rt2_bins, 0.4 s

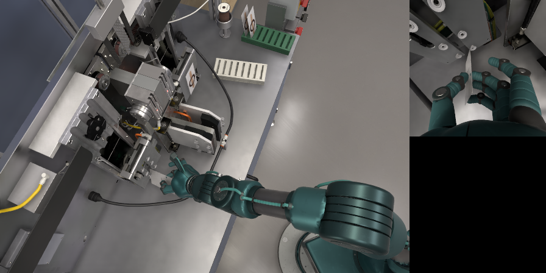R 502 537 64, 51 46 -72, 38 -88 -29, 5, tips 0 -28 147, 35 27 147, 12 -6 136, -12 -5 136, -35 -16 120. Camera 228 425 1035, 35 -4 -94, -37 -92 -10

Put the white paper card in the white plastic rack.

0 122 121 133 122 134 128 255 128 128 128 128 128 128 128 128 127 128 128 128 128 127 126
